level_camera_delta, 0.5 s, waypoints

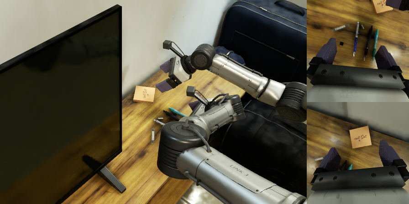R 92 847 916, -71 70 11, 16 0 99, 94. L 167 856 742, -62 69 38, 53 1 85, 94. Camera 958, 5 73 68, 100 -7 0

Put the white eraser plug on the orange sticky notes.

done
